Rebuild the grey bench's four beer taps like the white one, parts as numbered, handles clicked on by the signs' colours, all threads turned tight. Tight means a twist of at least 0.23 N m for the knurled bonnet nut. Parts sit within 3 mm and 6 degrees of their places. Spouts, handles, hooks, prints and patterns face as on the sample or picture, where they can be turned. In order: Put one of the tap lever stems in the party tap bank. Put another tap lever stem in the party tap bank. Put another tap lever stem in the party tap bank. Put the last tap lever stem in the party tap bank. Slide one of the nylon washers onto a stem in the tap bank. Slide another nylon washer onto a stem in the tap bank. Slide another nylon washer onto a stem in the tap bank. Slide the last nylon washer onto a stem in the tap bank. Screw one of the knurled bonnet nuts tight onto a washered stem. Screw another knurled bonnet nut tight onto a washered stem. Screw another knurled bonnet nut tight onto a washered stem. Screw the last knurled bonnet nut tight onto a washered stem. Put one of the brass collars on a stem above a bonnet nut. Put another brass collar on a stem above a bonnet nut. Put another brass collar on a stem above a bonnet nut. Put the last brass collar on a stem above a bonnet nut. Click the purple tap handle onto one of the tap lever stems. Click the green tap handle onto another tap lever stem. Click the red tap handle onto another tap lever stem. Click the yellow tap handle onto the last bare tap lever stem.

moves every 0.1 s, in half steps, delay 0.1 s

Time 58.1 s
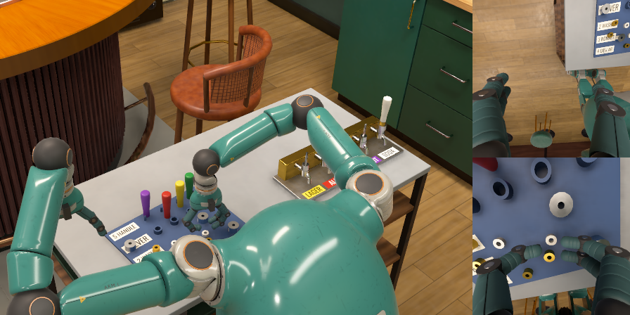C539 R491831580500600501591500542026t500478630i512521631m488521631e556750608 L420761497500600501587499549126t500575645i512426647m488426647e421738430

R500528500
R500524500t500506500i500496500m500495500
R500518500t500507500i500495500
R500510500i500495500m500495500
Ri500495500m500495500
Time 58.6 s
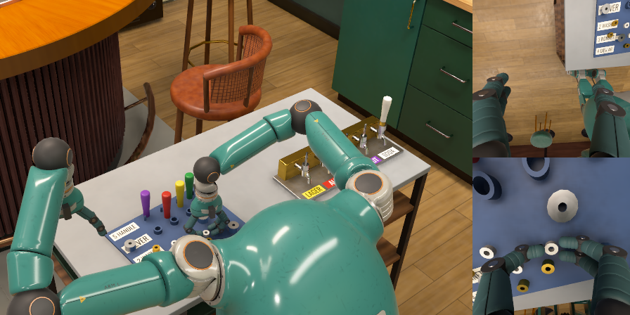C539 R491836580500600501591500542016t500484630i512517631m488517631e555753608 L420761497500600501587500549126t500575645i512426647m488426647e421738430

Rt500502500i500495500m500495500
Rt500502500i500495500m500495500
Rt500498500i500495500m500498500
Rt500500499i500499499m500499499
Rt500502498i500499499m500498499
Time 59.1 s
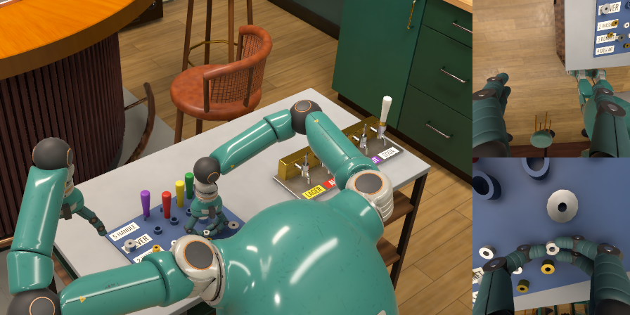C539 R491836580500600501591500542011t500484630i512512631m488513631e555753608 L420761497500600501587500549126t500575645i512426647m488426647e421738430

hold
Rt500504498i500498499m500498499
hold
Rt500503499
R500498500
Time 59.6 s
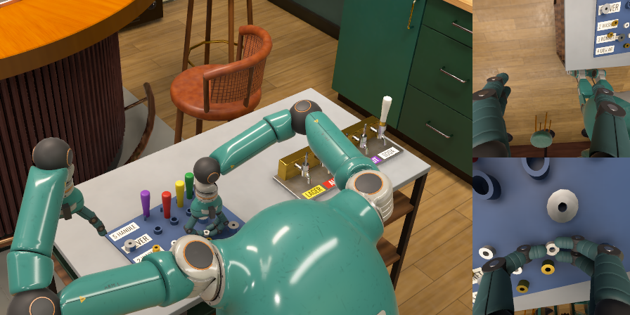C539 R491836580500600501591500542010t500485629i512513630m488513630e555753608 L420761497500600501587500549126t500575645i512426647m488426647e421738430

R500488500
R500474502
R506458508
R519446517
R542440531500502498500e551454513
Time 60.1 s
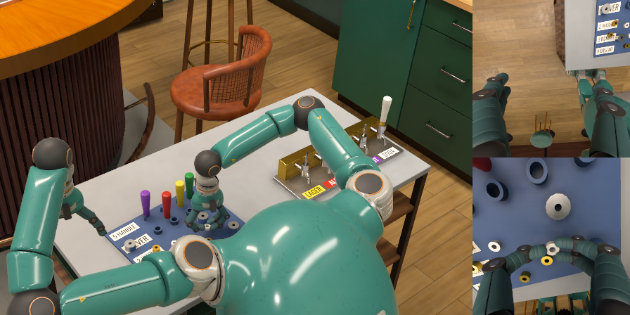C539 R493828582500600501591500542010t500486629i512513630m488513630e559748609 L420761497500600501587499549126t500575645i512426647m488426647e421738430

R561442548
R574454557500504498500
R578464561500508498500
R582470565500508498500
R582474565500508498500
